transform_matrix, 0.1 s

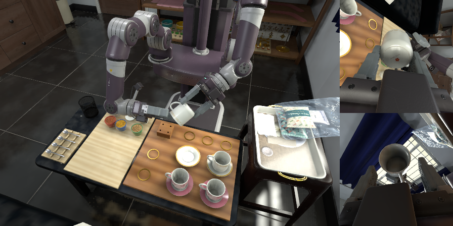R 462 -2 273, -4 100 5, -60 2 -80, 84. L 432 71 304, 59 -61 -53, -2 -67 74, 61. Base. Camera 937 179 822, -64 -23 -73, -33 94 -1
right matrix: 0.797 -0.603 -0.041 0.462 0.063 0.016 0.998 -0.002 -0.601 -0.798 0.051 0.273; gripper: 0.084
left matrix: 0.805 -0.022 0.593 0.432 0.428 -0.671 -0.605 0.071 0.412 0.741 -0.531 0.304; gripper: 0.061
base: 0.000 0.000 0.000

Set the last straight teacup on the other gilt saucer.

right matrix: 0.784 -0.619 -0.045 0.463 0.075 0.022 0.997 -0.015 -0.616 -0.785 0.064 0.282
left matrix: 0.793 -0.052 0.607 0.435 0.435 -0.650 -0.623 0.055 0.427 0.758 -0.493 0.308; gripper: 0.052
